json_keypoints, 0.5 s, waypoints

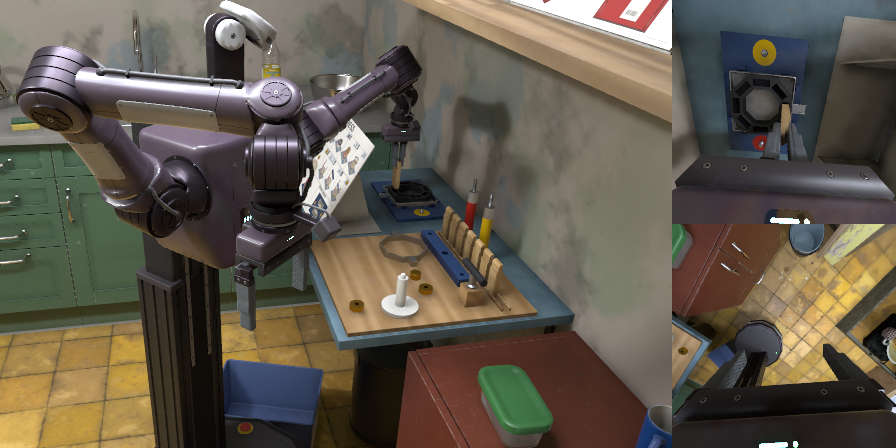R 405 -311 337, 0 0 -100, 0 -100 0, 110. L 85 742 137, 0 0 -100, -70 -72 0, 9. Base. Camera 850 -908 842, -45 77 -46, 85 53 5
{"right": {"points": [405.2, -311.4, 457.0, 405.1, -246.4, 337.0, 405.0, -376.4, 337.1]}, "left": {"points": [84.1, 742.2, 257.4, 74.5, 732.0, 137.3, 94.6, 752.7, 137.4]}, "base": [0.0, 0.0, 0.000]}

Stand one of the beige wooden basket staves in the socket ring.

{"right": {"points": [405.4, -311.6, 457.0, 405.2, -246.3, 337.2, 405.1, -376.3, 336.9]}, "left": {"points": [85.4, 740.0, 257.3, 78.7, 732.9, 137.3, 92.6, 747.3, 137.4]}, "base": [-0.4, -0.4, 0.000]}
